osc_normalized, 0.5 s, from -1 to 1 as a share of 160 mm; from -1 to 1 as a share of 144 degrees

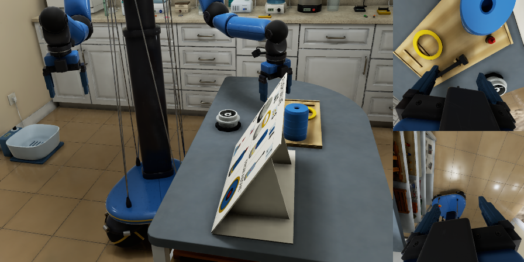R 542 -246 214, 0 0 -100, 0 -100 0, 94. L 508 445 115, -5 4 -100, 37 -93 -6, 94. Base. Camera 1753 8 669, -88 10 -47, 14 99 -5

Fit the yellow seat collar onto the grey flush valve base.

[0.000, 0.000, 0.000, 0.000, 0.000, 0.000, -1.00, -0.271, 0.531, -0.227, 0.012, 0.000, 0.058, -1.00, 0.000, 0.000, 0.000]
